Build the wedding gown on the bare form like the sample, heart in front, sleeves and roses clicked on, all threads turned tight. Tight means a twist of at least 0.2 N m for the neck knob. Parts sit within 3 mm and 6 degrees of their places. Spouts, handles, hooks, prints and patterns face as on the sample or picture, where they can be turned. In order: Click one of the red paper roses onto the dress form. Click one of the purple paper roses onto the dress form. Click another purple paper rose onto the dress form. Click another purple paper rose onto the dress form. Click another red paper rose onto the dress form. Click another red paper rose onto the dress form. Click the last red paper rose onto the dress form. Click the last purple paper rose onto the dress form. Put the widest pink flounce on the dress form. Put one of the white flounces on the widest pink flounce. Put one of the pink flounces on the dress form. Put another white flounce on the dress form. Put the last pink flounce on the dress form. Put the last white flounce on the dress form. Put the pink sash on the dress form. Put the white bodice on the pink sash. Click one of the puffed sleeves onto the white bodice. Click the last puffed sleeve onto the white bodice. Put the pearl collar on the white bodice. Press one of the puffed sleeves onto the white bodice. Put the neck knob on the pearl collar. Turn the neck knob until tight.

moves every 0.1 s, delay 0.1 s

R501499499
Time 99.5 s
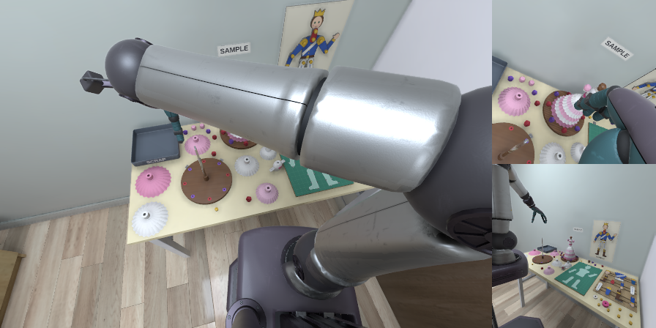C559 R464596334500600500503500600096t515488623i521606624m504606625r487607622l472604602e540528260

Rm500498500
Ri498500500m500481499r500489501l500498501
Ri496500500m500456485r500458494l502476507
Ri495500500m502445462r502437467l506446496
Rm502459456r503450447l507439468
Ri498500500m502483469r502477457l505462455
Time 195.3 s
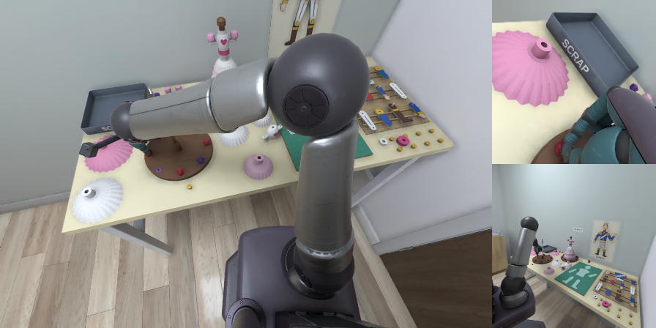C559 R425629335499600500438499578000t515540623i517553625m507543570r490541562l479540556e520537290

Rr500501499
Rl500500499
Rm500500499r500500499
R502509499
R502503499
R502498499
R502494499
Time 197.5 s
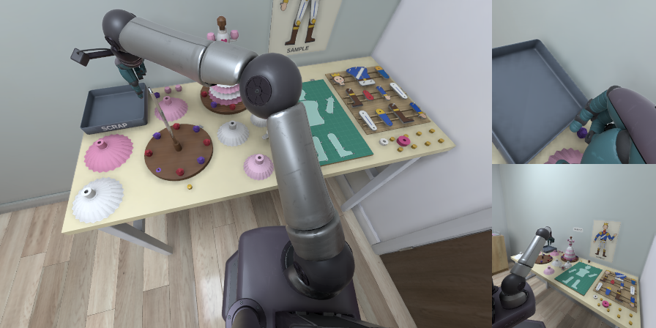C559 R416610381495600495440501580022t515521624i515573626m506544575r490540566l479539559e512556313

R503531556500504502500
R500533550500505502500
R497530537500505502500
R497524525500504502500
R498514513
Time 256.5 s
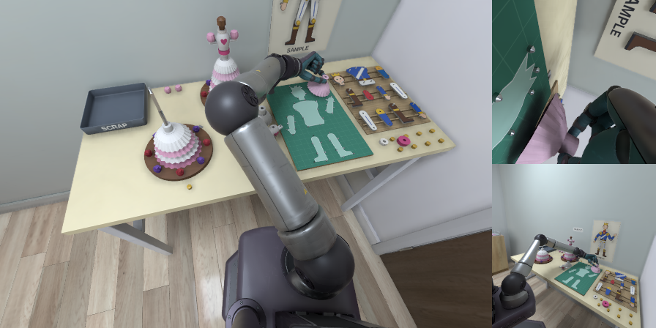C559 R574623412591537483518500598010t515529624i515562625m507545563r490543556l478542551e496569315

hold
hold
R501500499
hold
hold
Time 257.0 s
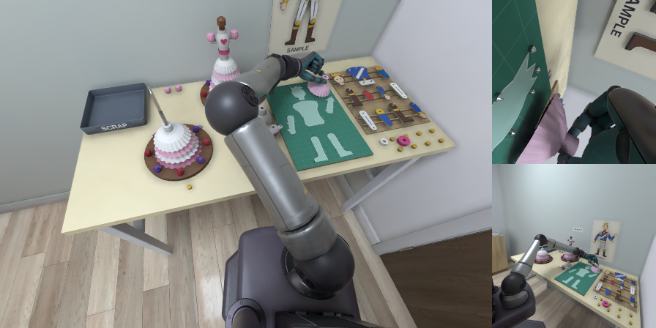C559 R574623412591537483518500598010t515529624i515562625m507545563r490543556l478542551e496570315

R501501499t500505499i500496499
Rt500500499i500499500
R501501499t500498500i500502500
Rt500496500i500504500
R500498499501500505500t500492500i500509500m500500502r500499502l500499501
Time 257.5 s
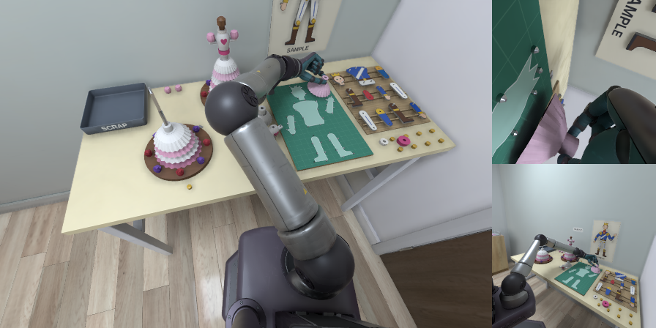C559 R575623412591537483518500598012t515527624i515564625m507545563r490543556l478542551e496570315

R500496500502500510500i500508500m500498506r501497503l500500503
R501493499503499516500t500496500m500498507r500498506l500499503
R501492499504498520500m500499507r500499504l501498506
R502491499504497523500m500500505r500500503
R501491499504496524500r500500502l500500503
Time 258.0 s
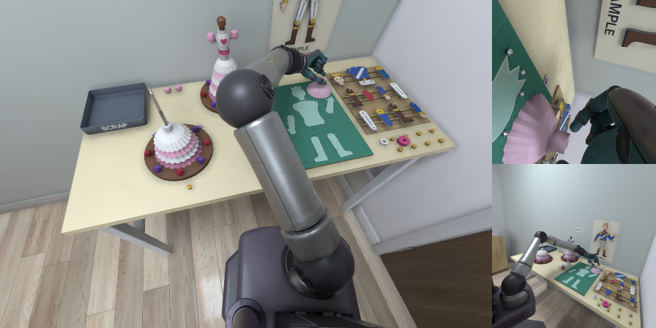C559 R574622412583554486517500599023t515521624i515573625m507543571r490540562l478540556e502562313

R501491499504495524500m500500502r500500502l500500502
R501492498503495524500r500500502
R502492498503495525500r500500502
R503493499502495525500r500500502
R503493499502495524500
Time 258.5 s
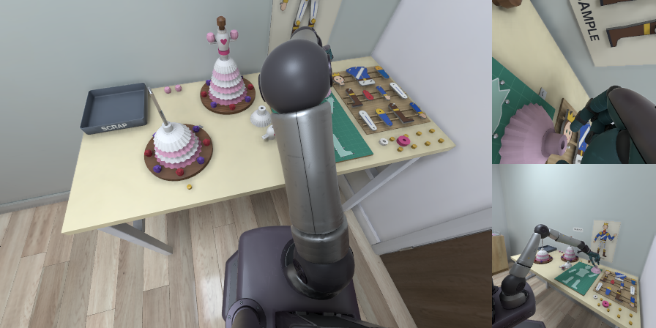C559 R573621412559580494510501600023t515521624i515573625m507543574r490540565l478539559e519548308

R503494499502494524500
R503494499502494524500
R504495499501493524500
R503495499501493524500
R503496499500493524500
